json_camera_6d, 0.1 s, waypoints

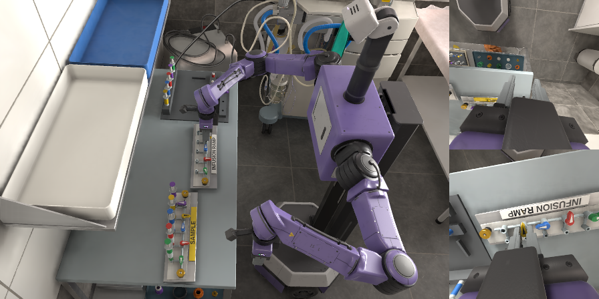R -74 -55 1450, -4 63 78, 1 78 -63, 14. L 98 302 1045, -4 63 78, -12 77 -63, 38. Camera 1159, 4 -63 -78
{"right": {"position": [-0.074, -0.055, 1.450], "rotation": [0.999, 0.016, 0.042, 0.014, 0.777, -0.629], "gripper": 0.014}, "left": {"position": [0.098, 0.302, 1.045], "rotation": [0.991, 0.123, -0.044, -0.123, 0.768, -0.628], "gripper": 0.038}}

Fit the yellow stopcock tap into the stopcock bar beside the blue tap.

{"right": {"position": [-0.075, -0.046, 1.462], "rotation": [0.999, 0.018, 0.044, 0.014, 0.777, -0.629], "gripper": 0.007}, "left": {"position": [0.097, 0.301, 1.045], "rotation": [0.991, 0.123, -0.044, -0.123, 0.768, -0.629], "gripper": 0.038}}
